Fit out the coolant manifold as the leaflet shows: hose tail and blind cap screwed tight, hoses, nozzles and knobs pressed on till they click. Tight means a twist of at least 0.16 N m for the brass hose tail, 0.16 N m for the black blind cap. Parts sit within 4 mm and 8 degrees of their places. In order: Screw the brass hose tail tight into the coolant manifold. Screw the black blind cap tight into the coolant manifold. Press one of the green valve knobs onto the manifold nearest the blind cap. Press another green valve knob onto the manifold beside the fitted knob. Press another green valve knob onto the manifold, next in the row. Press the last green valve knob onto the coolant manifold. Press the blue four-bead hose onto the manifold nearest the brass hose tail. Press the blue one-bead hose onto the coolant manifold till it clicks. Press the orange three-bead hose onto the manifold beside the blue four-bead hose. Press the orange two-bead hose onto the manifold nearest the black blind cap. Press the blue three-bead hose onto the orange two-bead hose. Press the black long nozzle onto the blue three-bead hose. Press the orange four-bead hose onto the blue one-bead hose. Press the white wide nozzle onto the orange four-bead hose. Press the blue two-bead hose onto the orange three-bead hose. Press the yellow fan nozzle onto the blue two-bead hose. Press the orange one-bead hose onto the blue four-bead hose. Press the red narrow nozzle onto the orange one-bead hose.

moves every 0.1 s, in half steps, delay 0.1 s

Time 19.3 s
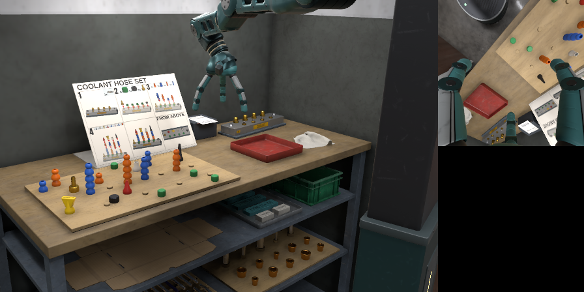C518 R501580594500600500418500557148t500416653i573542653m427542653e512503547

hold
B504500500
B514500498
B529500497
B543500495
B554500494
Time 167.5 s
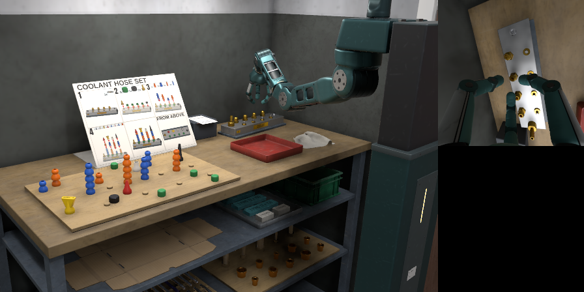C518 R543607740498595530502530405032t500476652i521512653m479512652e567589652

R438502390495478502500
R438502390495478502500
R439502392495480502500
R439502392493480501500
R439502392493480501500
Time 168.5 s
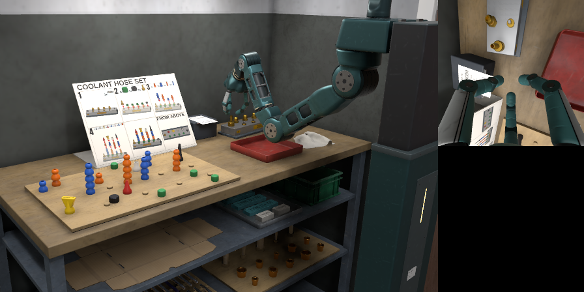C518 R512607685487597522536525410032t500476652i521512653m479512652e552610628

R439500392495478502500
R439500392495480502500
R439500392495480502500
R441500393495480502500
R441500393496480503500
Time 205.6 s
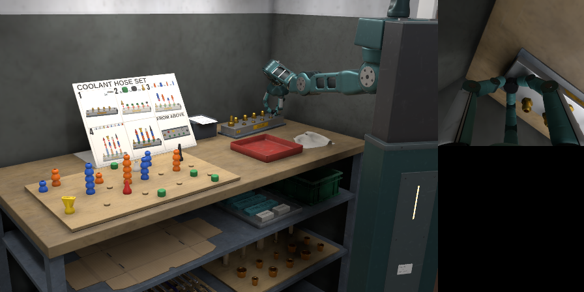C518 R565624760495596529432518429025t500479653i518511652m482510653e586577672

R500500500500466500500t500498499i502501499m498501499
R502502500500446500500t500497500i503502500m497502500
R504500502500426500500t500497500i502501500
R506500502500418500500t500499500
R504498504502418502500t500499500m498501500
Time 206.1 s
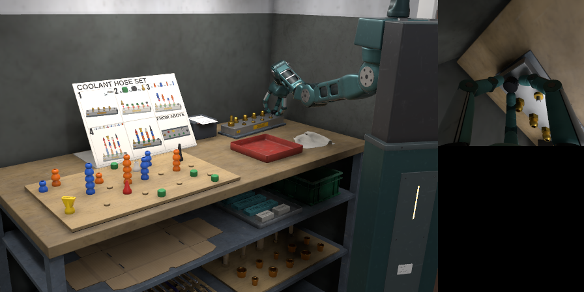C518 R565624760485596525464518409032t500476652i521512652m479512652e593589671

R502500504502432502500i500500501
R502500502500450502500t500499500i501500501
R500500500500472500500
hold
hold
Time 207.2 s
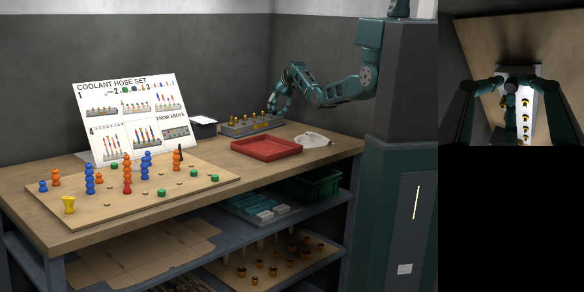C518 R566624761474595515513519403028t500478652i519511652m480511652e601590674

R498500500500506500500t500504500i500500499m499500500
R498500500500508500500t500505498i492496496m508496496
R498500500500518500500t500515492i479488487m521488487
R498500498500532500500t500524486i468482478m532482478
R498500496500552498500t500525485i466481475m533481476
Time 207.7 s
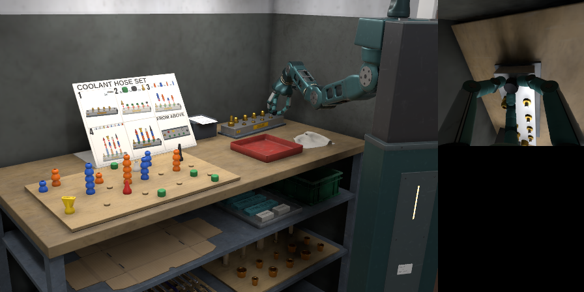C518 R566624761476596516505518402023t500481652i518510652m482510652e600590673

R498498496500572498500i468481476
R496498498500582500500t500525485i468482477
R496498498500580500500
R496498500502566498500
R498498500500550498500
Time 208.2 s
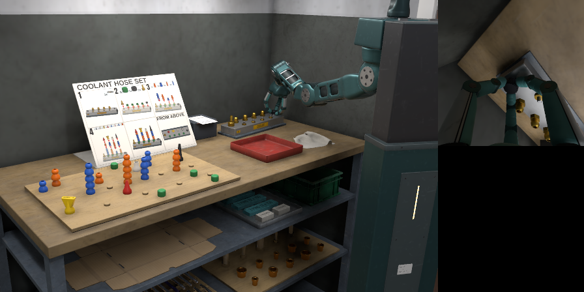C518 R566624760489596527449518416021t500482651i516509651m483510651e590585671

R498496500500528500500
hold
hold
hold
R500498500502498500500t500513494i483490491m518490491
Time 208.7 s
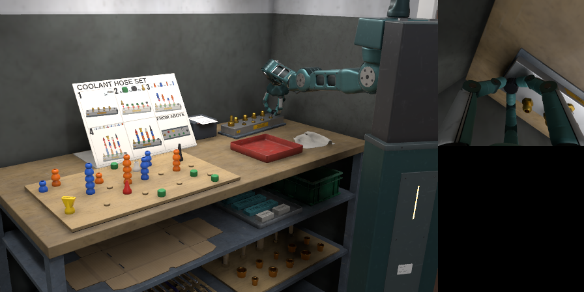C518 R566624760496596528431518430021t500482651i516509651m483510651e586573673

R500498500502496500500t500501500i499500500m501500500
R500498500502496500500t500499500i501500500m499500500
R500500500500492500500t500499499i501500499m499501499
R500500500500482500500t500498499i501500499m499501499
R502500502500468500500t500498499i501501499m498501499
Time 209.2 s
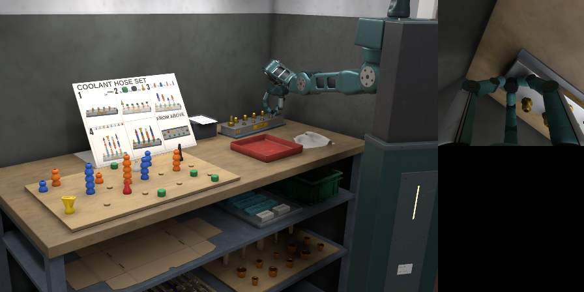C518 R566624760495596529433518428026t500479652i519511652m481511652e586577672

R504500500500446500500t500498500
R504500500500426500500
R504502502500416500500
R504500504500418502500t500499501i501501501m499501501
R504500504500432502500t500498501i502501501
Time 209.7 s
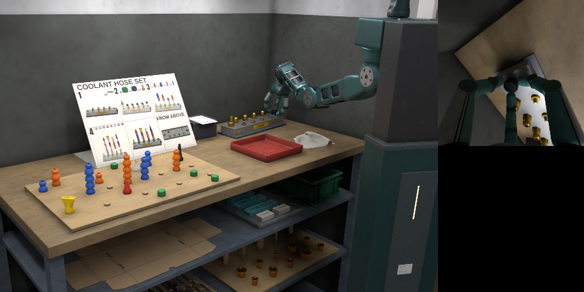C518 R566624760482596523477518404030t500477651i520511651m479512651e595590671

R502500502500450502500
R500500500500472502500m499501501
Rt500499500
Rt500499500
Ri501501501
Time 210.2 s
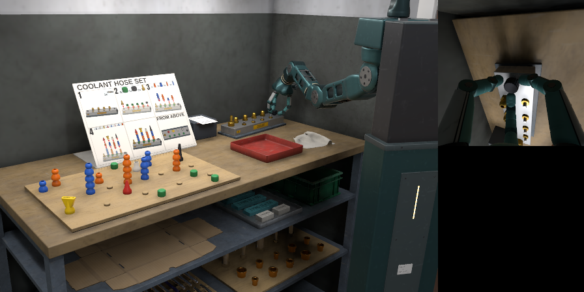C518 R566624761474596515514519403034t500475652i521512652m478513652e601589674

Rt500503500i499499501m503498500
R500500500500502500500t500505500i497498500m505497500
R500502498500504498500i495497500
R498502498500506498500t500505500i495497500m505497500
Rt500505500i496498500m501500500
R498500500500504500500t500505498i494496497m507496497
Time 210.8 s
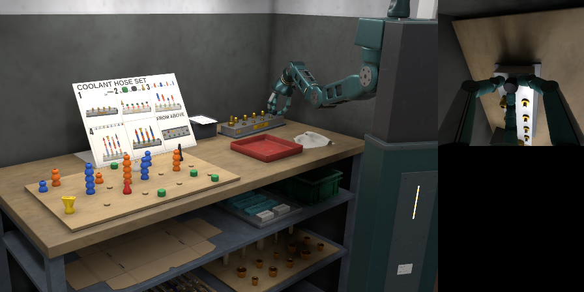C518 R566624761475596515512519402026t500479653i519511653m481511653e601590674

R500500500500508500500t500515492i480489488m520488488
R498500498500518500500t500524485i469482477m532482477
R498500498500532500500t500527484i467481475m534480474
R498498498500554500500
R496498496500572500500m533481475
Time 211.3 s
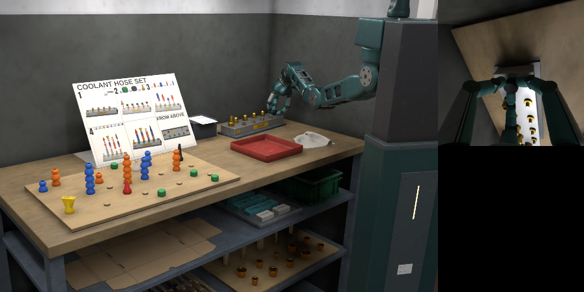C518 R566624761478596518499518402021t500481652i516509651m483510652e599591673

R496498498502582500500i469482477
R496498498502580500500
R496498498502566498500
R496498500500550498500
R498498500500528500500
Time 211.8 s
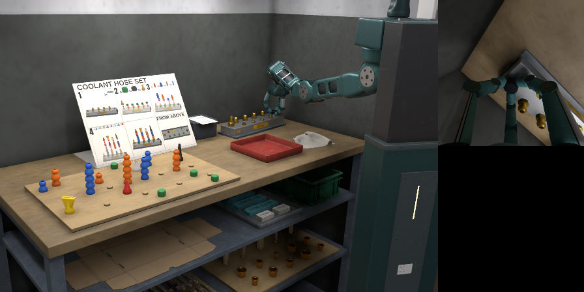C518 R566624760493596528440519422021t500481652i516509651m483510652e588582672

hold
hold
hold
hold
R500496500
hold
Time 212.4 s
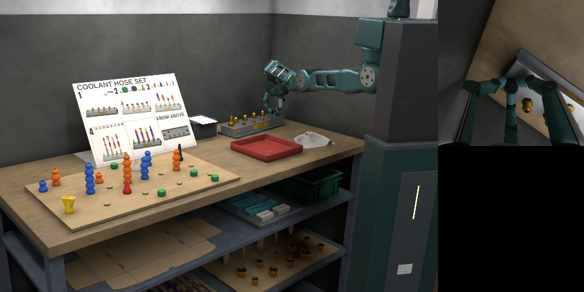C518 R566624760497596528431518430021t500481652i516509651m483510652e586573673

R498496502
hold
hold
hold
Rt500514494i483490491m518490490
R500496500502496500500t500499500i499500500m501500500
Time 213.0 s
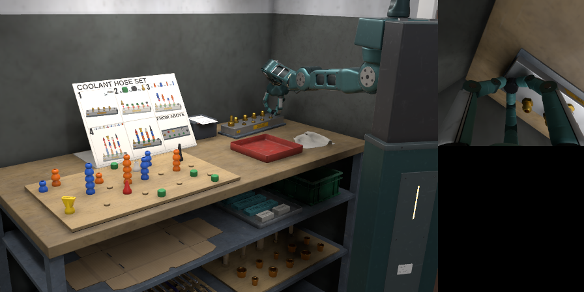C518 R566624760497596528431518430021t500481652i516509651m484510652e585572673

Ri501500500m499500500
R500498502502494500500t500499500i501500500m499501500
R500498502500482500500t500499499i501500499m499501499
R502500500500466500500t500498500i500500499m498501500
R504502500500444500500t500497500i501501499m497502500
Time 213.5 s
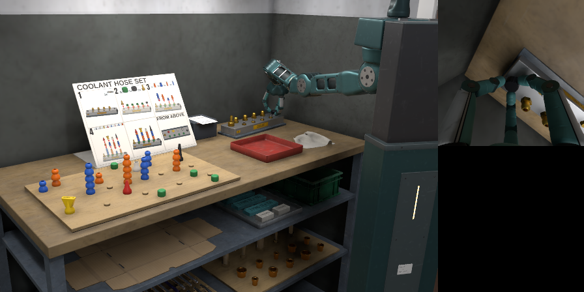C518 R565624761494596528439519423027t500479652i520512652m482511652e587578672

R504504500500426500500
R504502502500418500500i501501499
R504500502500418500500
R504498502500432502500t500499500i501500501m499501500
R502500502500450502500
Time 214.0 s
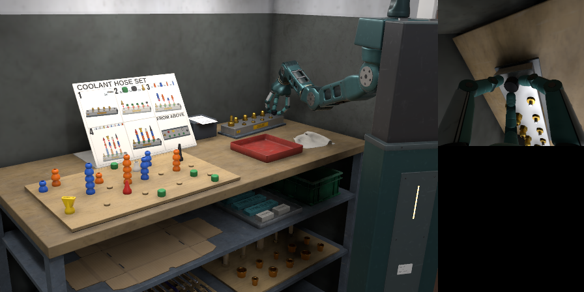C518 R566624761479596519498519402032t500476652i521512651m479512652e597591672

R500500502500472502500t500498500i501501501
hold
hold
hold
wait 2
R500502498
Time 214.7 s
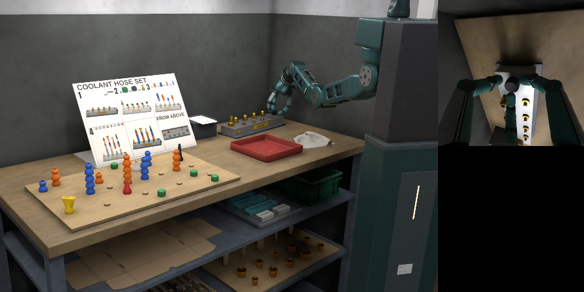C518 R566624761475596515514519403035t500474652i522513652m478513652e601589674

R500504498
hold
hold
hold
R502500500498502500500t500504500i497498500m504498500
R502500500498504500500
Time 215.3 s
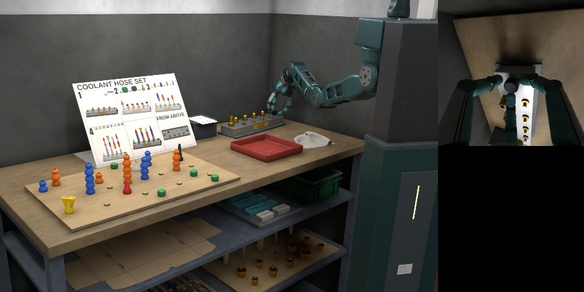C518 R566624761475596515514519403034t500474652i522513652m478513652e601590674

R500498500t500504500i497498500m504498500
R500498500500504500500t500504500i496498500m504498500
R500498500500506498500t500504500m505497500
R500500500500508498500t500499500i496498500m501500500
R500500500500518500500t500509496i488493494m514492493
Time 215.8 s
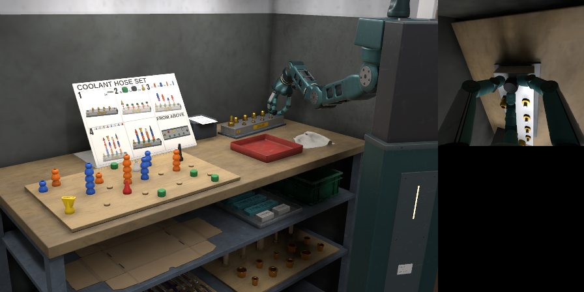C518 R566624761476596515510518402026t500479653i519511653m482511653e601589674

R500500498500532500500t500520489i476486484m526485483
R498500498500554500500t500526486i470483478m532481476
R496500498500572500500t500519490i478487486m526485483
R494498498502580498500t500521489i476486485m529483480
R494498500502580498500t500523487i474485482m532481477
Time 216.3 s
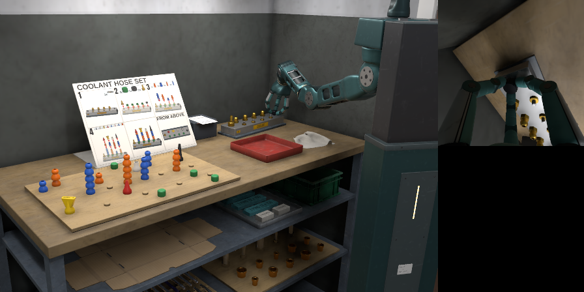C518 R566624760484596524468518407022t500481651i515509651m482510652e595590671

R496498500502566498500t500526485i471483478m534480473
R496498502500548500500m534480473
R498498502500528500500m534480473
Ri471484479m534480474
hold
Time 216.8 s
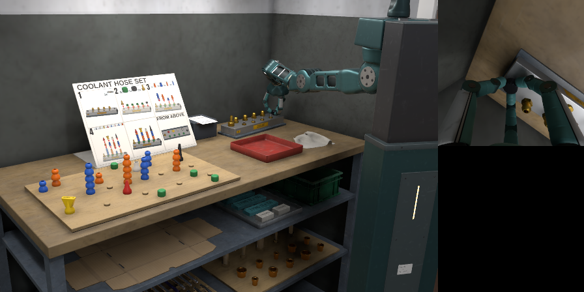C518 R566624760497596528431518430021t500481651i515509650m483510652e586574673

hold
R500496502500498500500t500515493i483490490m520488488
R500496502500496500500t500501499i498499499m502499499
R500498502500494500500t500499500i501500500m499500500
R500498502500492500500t500498500i501500500m499500500
R500500502500480500500i501500500m499501500
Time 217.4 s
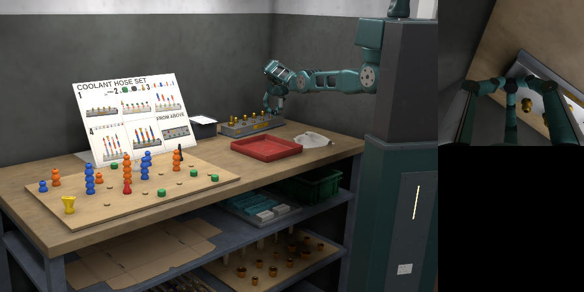C518 R566624760496596528432518429025t500479652i517510651m481511653e586575673

R500500502500466500500t500498500i501501500m498501500
R502502502500444500500t500498500i501500499
R504500502500426498500
R506500502502416498500
R504500502502416500500
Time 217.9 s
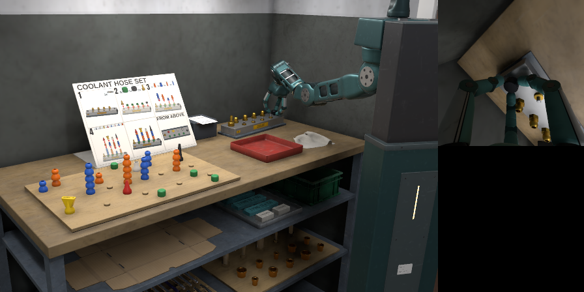C518 R566624760487596525464519409030t500477652i519511651m479512653e592588671

R502500502502430500500
R502500502502450500500t500499500i501501501m499501500
R500500500500472502500i502501501
Rt500498501
Ri502501501
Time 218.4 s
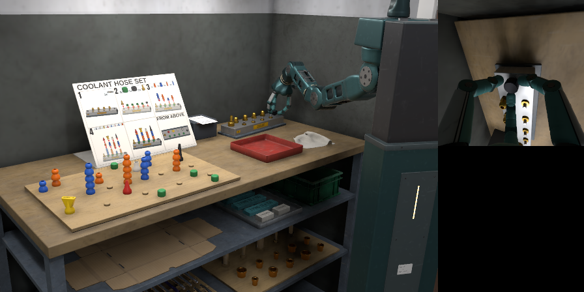C518 R566624761477596517515520403032t500476652i520512651m478513653e601590673

hold
Rt500503500i499500501m503498500
R500500500500502500500t500506500i497498501m505497500
R500502500500504500500i496498500
R498502498500504500500t500505500i495497500m505497500
R498500498500504500500t500501500i495497500m501499500
